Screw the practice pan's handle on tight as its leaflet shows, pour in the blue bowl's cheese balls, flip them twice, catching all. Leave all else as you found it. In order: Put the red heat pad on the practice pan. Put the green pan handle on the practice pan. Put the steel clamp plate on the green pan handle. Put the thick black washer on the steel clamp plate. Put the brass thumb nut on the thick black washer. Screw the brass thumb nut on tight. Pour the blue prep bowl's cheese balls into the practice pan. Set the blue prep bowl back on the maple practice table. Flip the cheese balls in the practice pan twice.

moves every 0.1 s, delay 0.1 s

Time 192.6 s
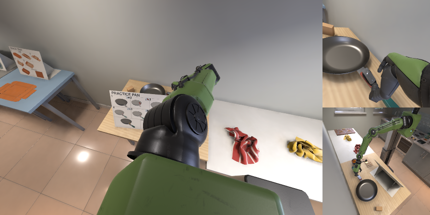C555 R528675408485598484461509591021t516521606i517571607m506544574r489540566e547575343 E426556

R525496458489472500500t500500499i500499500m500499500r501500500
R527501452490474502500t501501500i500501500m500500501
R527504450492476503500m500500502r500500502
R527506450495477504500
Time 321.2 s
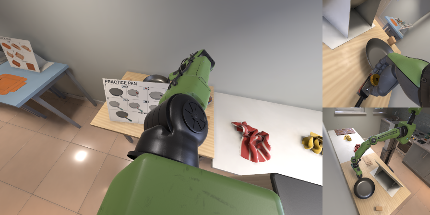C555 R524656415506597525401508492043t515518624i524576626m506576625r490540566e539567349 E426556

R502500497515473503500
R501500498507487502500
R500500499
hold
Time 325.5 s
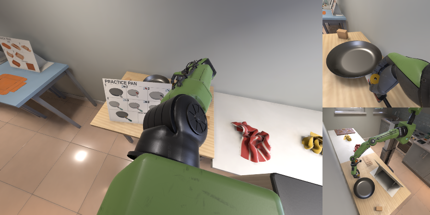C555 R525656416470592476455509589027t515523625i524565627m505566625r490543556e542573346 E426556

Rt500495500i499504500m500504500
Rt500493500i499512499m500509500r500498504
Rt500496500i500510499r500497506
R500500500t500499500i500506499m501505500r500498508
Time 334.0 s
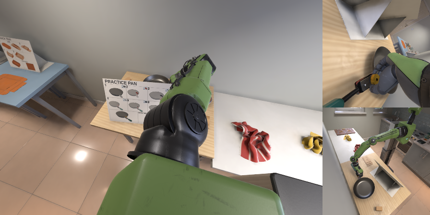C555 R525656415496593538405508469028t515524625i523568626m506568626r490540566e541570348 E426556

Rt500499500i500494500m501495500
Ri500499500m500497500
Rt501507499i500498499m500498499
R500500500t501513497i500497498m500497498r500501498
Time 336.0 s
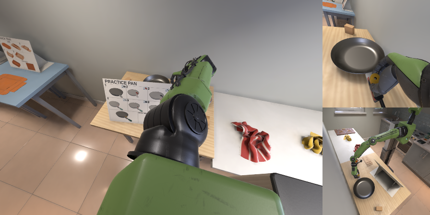C555 R525657416471593476454508588024t514526624i524566626m506565624r490543556e542572347 E426556

R501500500498506504500
hold
hold
hold
Rt502509498i499495498m500497499
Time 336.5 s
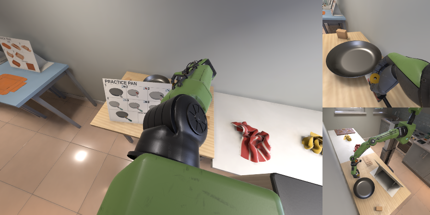C555 R525657416470592476456508589026t515525625i525567626m506566625r490543556e542574346 E426556

Rt501503500i500498500m500499500
Rt500499500i500501500m500501500
Rt500498500i500502500m500502500
Rt500497500i500503500m500503500
Rt500496500i500504500m500504500
Rt500493500i500508500m500508501r500498504
Rt500495500r500497506
Rm501505500r500498508
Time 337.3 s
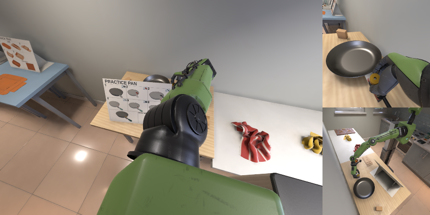C555 R525656416469592476456508589041t514518624i524575626m506574625r490541559e542574346 E426556

Rt501499500i499501500
Rr500500504
hold
R499500500501498499500
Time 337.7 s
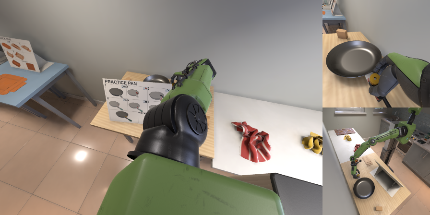C555 R525656416469592476456508589043t515518624i524576626m507575625r490540565e542574346 E426556

R498499499505488492500
R496498499509476485500
R494498498514465482500
R494499496517457483500r500500501
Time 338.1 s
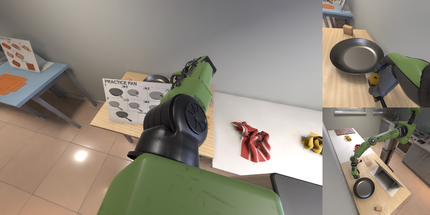C555 R525656416488597480437508578043t515518624i523576626m507575625r490540565e540568348 E426556

R496499496518453487500
R499499495519452490500
R500500495520451494500
R501500495521452497500
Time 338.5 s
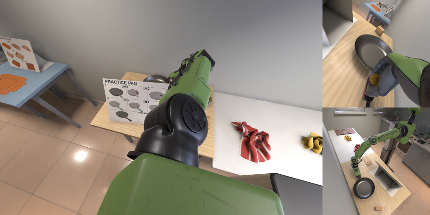C555 R525656415510599508403508524043t515518624i523576626m507575625r490540566e539567350 E426556

R501500496520458501500
R502501496518467503500
R502501497511480503500
hold
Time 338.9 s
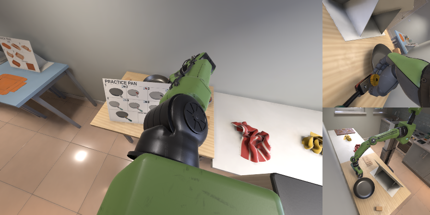C555 R525657415497593537404508472043t515518624i523576626m507575625r490540566e541570348 E426556

hold
R499500500500500500500
hold
hold
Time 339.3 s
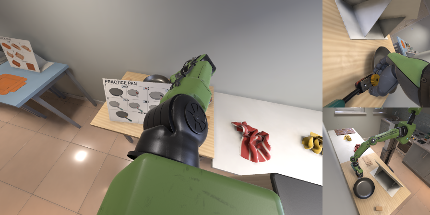C555 R525656415495592538405508469043t515518624i523576626m507575625r490540566e541570348 E426556

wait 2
Rt500505500i500494500m500496501
hold
Rt500505500i500493499m500495500
Rt500504500i500493500m500494500
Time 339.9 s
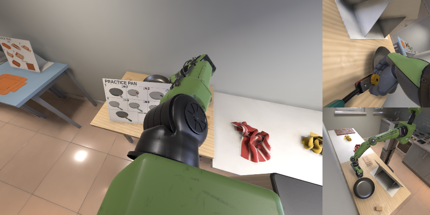C555 R525656415495592538405508470035t515521624i523571626m507572626r490540566e541570348 E426556

Rt500504500i500494500m500494500
Rt500501500i500495500m500495500
Rt500499500i500493500m500494500
Rt500502499i500498499m500499499
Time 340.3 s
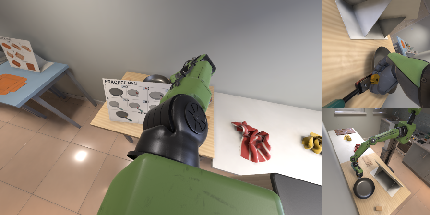C555 R525656415495592538405508470028t515523625i524565626m507566626r490540566e541570348 E426556

Rt500507499i500497499m500498499r500500499
Rt501513497i499497498m500497498r500500497
Rt501515497i499495498m499495498
Rt501513497i499494498r500500497
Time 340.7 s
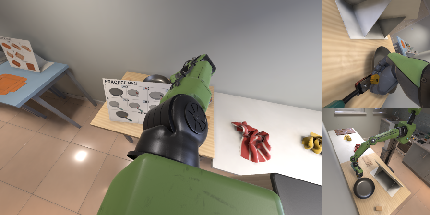C555 R525657415495592538405508470025t515524624i524564626m507565625r490540564e541570348 E426556

Ri499493498m500494498r500500497
hold
R499499500497505499500r500500497
R499498501492513497500
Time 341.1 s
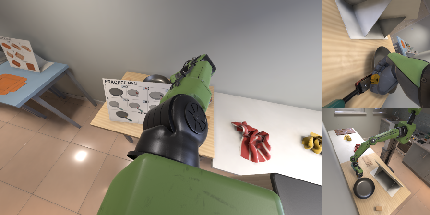C555 R525657415496593537404507472025t515525624i524564625m507565625r490540561e541570348 E426556

R498498503487523497500r500501497
R499498504484533498500
R499498505483539500500
R500499504483540502500r500501498
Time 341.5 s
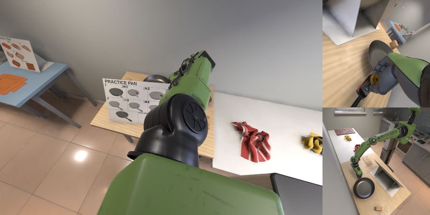C555 R525656415510598514401508512025t515525624i524564625m507565625r490541558e539567349 E426556

R501499504484541505500
R503499504484541507500
R504499503485540510500r500501499
R504500502485539513500
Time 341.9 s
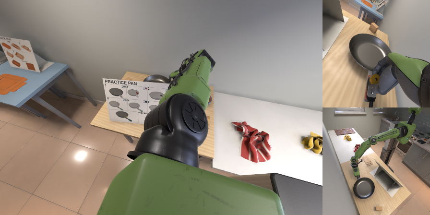C555 R525656416497599485427508568025t515525624i524564625m507565625r490542556e540567349 E426556

R504501501486536515500
R504501501488530516500
R503501500492521513500
hold
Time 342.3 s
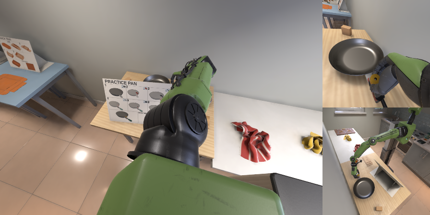C555 R525657416471593476455509589025t514525624i524564625m507565625r490543556e542573346 E426556

R500500500499502502500t503512497m499494498
R500500500
hold
hold
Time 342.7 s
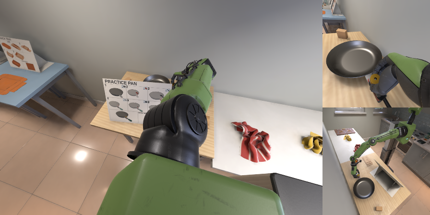C555 R525657416470592476455508589024t515525624i524564625m506565625r490543556e542573346 E426556

hold
Rt501507499i499496499m500497499
Rt500501500i500499500m500499500
Rt500499500i500501500m500501500
Rt500498500i500503500m500503500
Rt500496500i500504500m500504500
Rt500493500i500510500m500509500r500499502
Rt500494500r500499505
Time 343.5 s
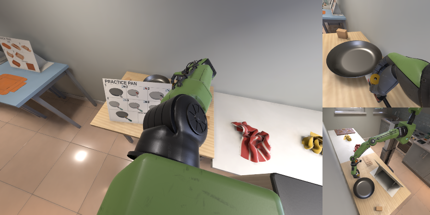C555 R525657416470592476455508589034t515520624i524569626m506570625r490543556e542573346 E426556

Rt500498500r500497506
Rr500498506
Rr500499505
R499499500502495496500r500500504
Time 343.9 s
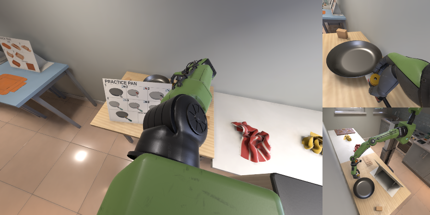C555 R525657416470592476455508589042t515518624i524575626m506575625r490540563e542573346 E426556

R498499499506484489500
R496498498511471484500
R495499497515461483500
R496499496518455485500
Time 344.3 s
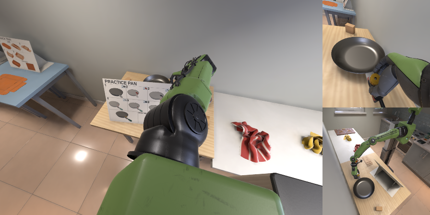C555 R525656416496599484428508569042t515518624i524575626m506575625r490540566e540568349 E426556

R497499496518452488500
R499500495519451492500
R500500495521451496500
R501501495521455499500
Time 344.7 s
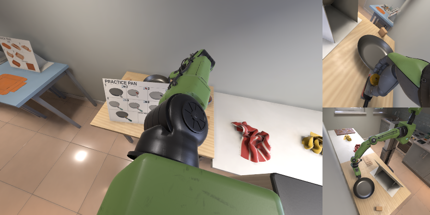C555 R525657415509598516401508509042t515518624i524575626m506575625r490540566e539567349 E426556

R502500496520461501500
R502500496516472502500
R501500498508486502500
R500500499502496501500
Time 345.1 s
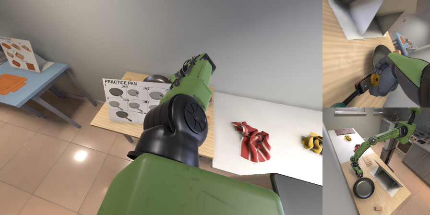C555 R525657415496592538405508470042t515518624i524575626m506575625r490540566e541570348 E426556

R500500500
hold
Rt500505500i500494500m500495500
hold
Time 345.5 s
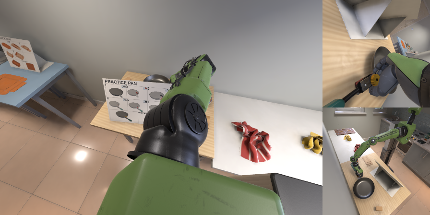C555 R525656415495592538405508469042t515518624i524575626m506575625r490540566e541570348 E426556

R500500499t500505500i500494500m500495500
Rt500504500i500494500m500495500
Rt500504500i500494500m500495500
Rt500504500i500494500m500495500
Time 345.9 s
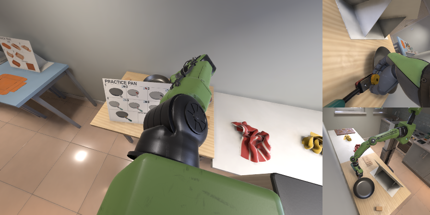C555 R525656415495592538405508470029t515523624i524567626m506569625r490540566e541570348 E426556

Rt500499500i499494500m500495500
Ri499493500m500499500
Rt501505499i499497499m500498499
Rt501512498i499497498m500497498r500501498
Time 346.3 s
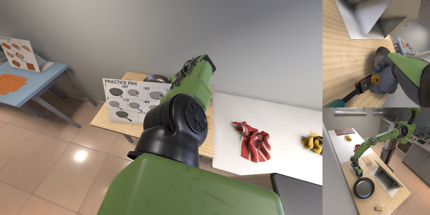C555 R525656415495592538405508470027t514522625i524562626m506565626r490540566e541570348 E426556

Rr500500497
Ri499496499
Rm500496499r500500497
Ri499494499r500500497
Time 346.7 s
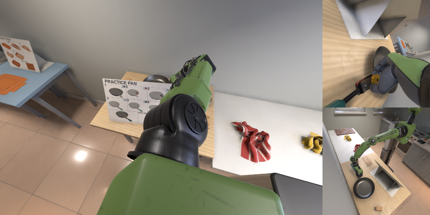C555 R525657415495592538405508470025t515525624i524564626m506566625r490540563e541570348 E426556

R499500500498504499500
R499499501493512498500r500501497
R499499503488523497500
R499499504484532498500t502511497i499494498m500495498r500501497
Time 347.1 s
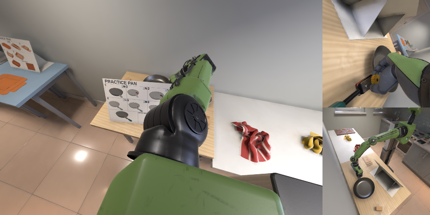C555 R525656415501595532402508480025t514525625i524564626m506566625r490541559e540568349 E426556

R499498505483538499500t503512497i499493498m500494498
R499499505483540502500t504513497r500501498
R501500504484541504500
R502499503484541507500r500501499
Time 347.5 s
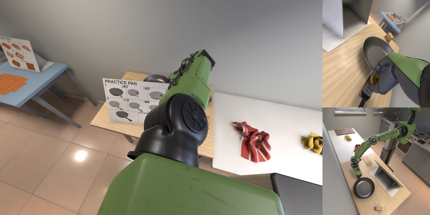C555 R525656415510599504405508531024t515525624i524564626m506565625r490542557e539566349 E426556

R503499503485540510500
R504500503485540513500
R504501502486536515500
R504501501488531516500
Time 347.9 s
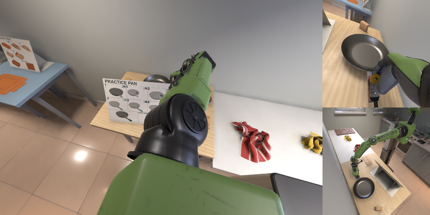C555 R525656416490598481435508576024t515525624i525564626m506565625r490543556e541569348 E426556

R503501500492522513500
R501501500496511507500
hold
hold
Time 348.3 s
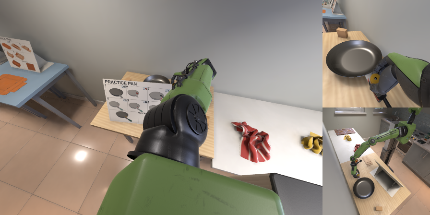C555 R525657416470593477456508589024t515525624i525564626m506565625r490543556e542574346 E426556

hold
R500500500t501510498i499494498m500497499
Rt500504499i499498499m500499499
Rt500499500i500501500m500501500
Rt500498500i500502500m500502500
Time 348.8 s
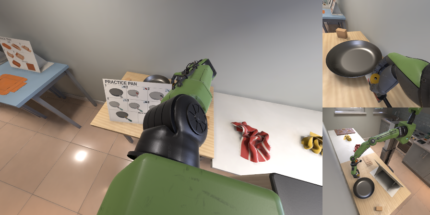C555 R525657416470593477456508589026t515524624i525565626m506566625r490543556e542574346 E426556

Rt500497500i500503500m500503500
Rt500496500i500504500m500504500
Rt500492500i500511500m500509501r500499504
Rt500496500r500498506
Ri499506499r501498507
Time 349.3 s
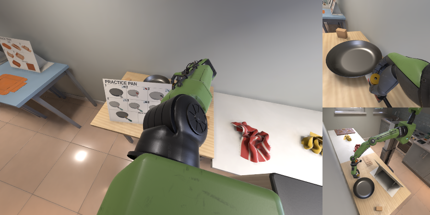C555 R525657416470593477456508589039t515518624i525573626m506573625r490542558e542574346 E426556

Rr500499505
R500499500500498499500r500500504
R498498500504489493500
R496497500509477486500
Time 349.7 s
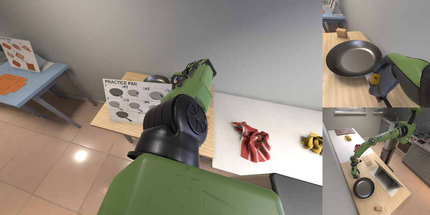C555 R525657416472593477454508588043t515518624i524576625m506576626r490540565e542572347 E426556

R495497499514466483500
R496499497516458483500
R497500495518454486500
R498500495519452490500
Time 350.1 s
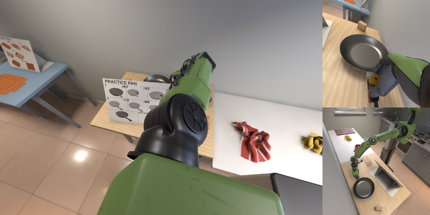C555 R525656416506600495413508549043t515518624i524576625m506576626r490541566e539567350 E426556

R500500495520451494500
R501500495521452497500
R502500495521457500500
R503500496519465503500
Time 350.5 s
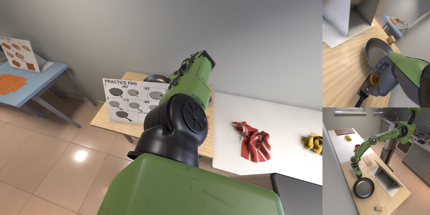C555 R525656415506597525401508493043t515518624i524576625m506576626r490541566e540568349 E426556

R501500497512479503500
R500500498505492501500
hold
R500500500
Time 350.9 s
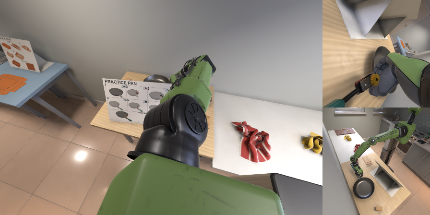C555 R525656415495592539405508469043t515518624i524576625m506576626r490541566e541570348 E426556

Rt500504500i500497500m500496500
R500501499t500505500i500496500m500494500
Rt500505500i500496500
R500501499t500504500i500496500m500494500
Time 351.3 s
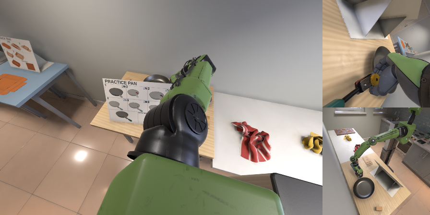C555 R525657415495592539405508469036t515521624i524573625m506571626r490541566e541571348 E426556

R500500500500501500500t500504500i500496500m500494500
R499500501495508499500t500504500i500496500m500494500
R499499502490517497500t500499500i500496500m500494500
R498499503485527497500t501503499i500499500m500498499
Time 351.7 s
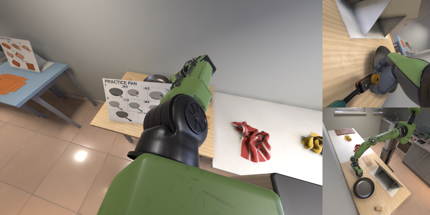C555 R525657415499594535403508476029t514524625i524569625m506566626r490541566e540569348 E426556

R498499504483535499500t501508499i500499500m500496498r500500499
R499499504482539501500t501510498r500500497
R500500503483541503500
R501500504484541506500t502508498i499498499m500496498r500500497
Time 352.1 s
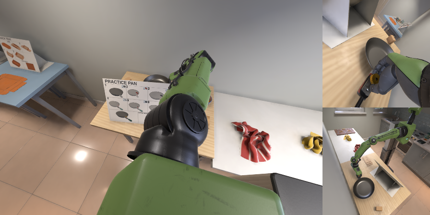C555 R525657415511599508403509524026t514526624i524568625m506565625r490541564e539566350 E426556

R502499504485541508500t502506498r500500497
R503500504485540511500t502506499
R503501503486538514500i500499500r500501497
R503501502487533516500t502507499r500501497
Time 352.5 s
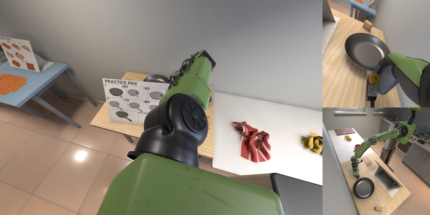C555 R526657416491598482435508576025t514525624i523567625m506563624r490541560e541569348 E426556

R502501500490527516500t503509498i500498500m500499500
R500501500494517510500t503510498m500498500r500501498
Rt503511498i500497499r500501498
Ri500496499
